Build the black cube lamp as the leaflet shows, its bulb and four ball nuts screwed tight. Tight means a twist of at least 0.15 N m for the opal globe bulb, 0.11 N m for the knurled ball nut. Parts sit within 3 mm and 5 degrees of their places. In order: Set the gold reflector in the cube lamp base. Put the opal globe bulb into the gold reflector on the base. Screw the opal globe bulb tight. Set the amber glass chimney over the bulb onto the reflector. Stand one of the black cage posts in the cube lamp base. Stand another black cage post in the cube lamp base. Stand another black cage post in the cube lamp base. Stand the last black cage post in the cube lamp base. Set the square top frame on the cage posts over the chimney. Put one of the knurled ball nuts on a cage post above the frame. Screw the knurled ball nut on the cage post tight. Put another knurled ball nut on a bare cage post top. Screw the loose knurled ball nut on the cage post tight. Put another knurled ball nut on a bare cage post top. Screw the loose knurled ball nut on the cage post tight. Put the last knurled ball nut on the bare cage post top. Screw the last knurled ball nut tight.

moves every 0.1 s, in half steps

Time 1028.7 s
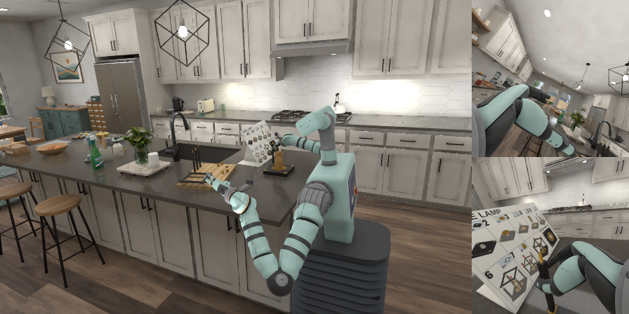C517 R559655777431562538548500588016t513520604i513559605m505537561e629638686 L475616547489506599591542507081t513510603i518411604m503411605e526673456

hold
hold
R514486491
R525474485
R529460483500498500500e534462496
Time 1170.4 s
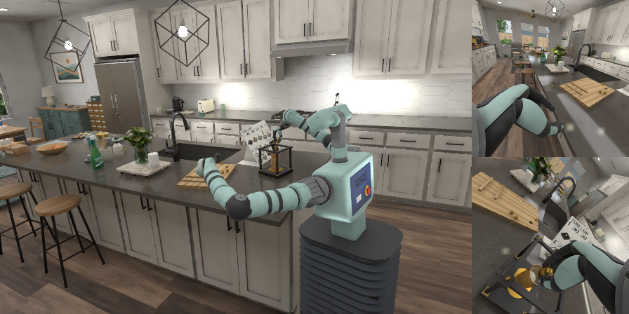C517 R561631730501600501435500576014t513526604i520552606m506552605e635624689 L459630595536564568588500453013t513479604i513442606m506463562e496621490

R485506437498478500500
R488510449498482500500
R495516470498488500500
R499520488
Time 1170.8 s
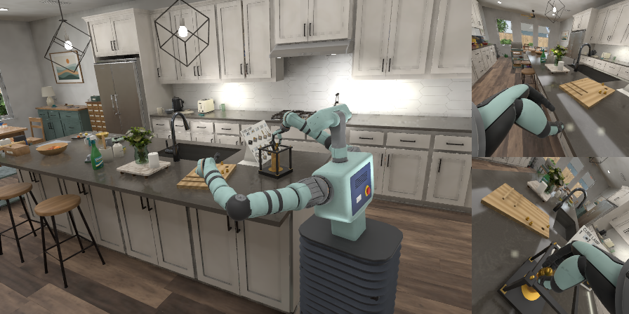C517 R558634721501600500427500568014t513526604i520552606m506552605e637627689 L459630595536564568588500453013t513479604i513442606m506463562e496621490

R500512496
hold
hold
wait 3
Ri500497499m500499500
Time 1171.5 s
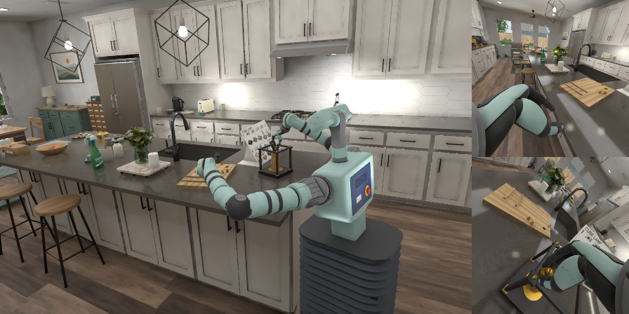C517 R558635721501600500427501568014t513526604i520552606m506552605e638628689 L459630595536564568588500453013t513479604i513442606m506463562e496621490

hold
hold
R502498498
R502504498
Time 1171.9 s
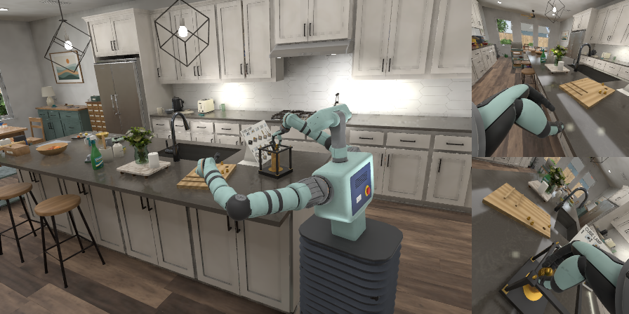C517 R558636721501600500427501568014t513526604i520551606m506552605e638628689 L459630595536564568588500453013t513479604i513442606m506463562e496621490

R502506498
R502506498
R502506498t501503499i499498499
R502508500
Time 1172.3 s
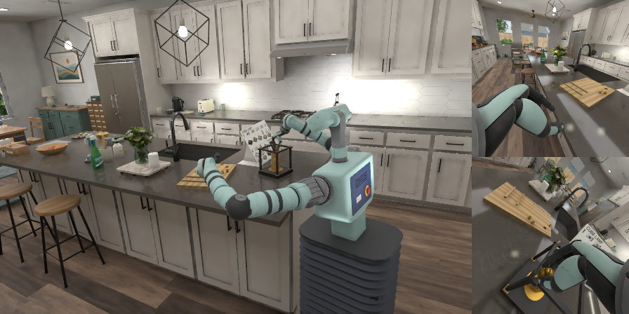C517 R558638721501600500427501568014t513526604i520551605m506552605e638629689 L459630595536564568588500453013t513479604i513442606m506463562e496621490

R502508500t501504499
R502506498t501507498i499497499m500497499
R502506498t501510498i499495499m499496499
R502506498t501510497m499495498
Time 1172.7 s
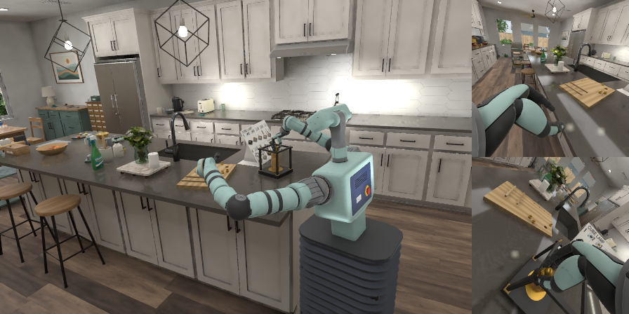C517 R558640721501600500427501568013t514526604i520552605m505552605e639630689 L459630595536564568588500453013t513479604i513442606m506463562e496621490

R502506498
R502506498t500507498m500496498
R502506498t500505499i499496499m501497499
Rm501498499
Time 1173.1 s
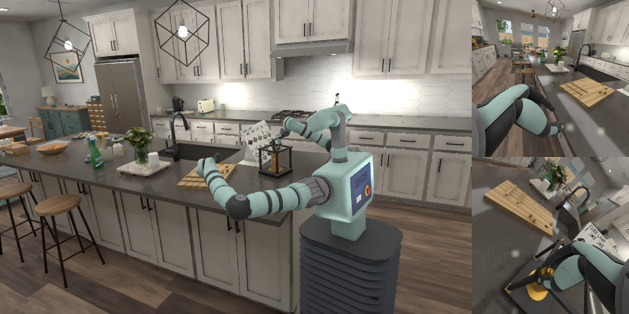C517 R558642721501600500427501568013t514526604i520551606m505551605e639631689 L459630595536564568588500453013t513479604i513442606m506463562e496621490

Rt499505499i500497499
Rt499504499m500499500
Ri500498499
R502498500500506500500t499503499m500499500
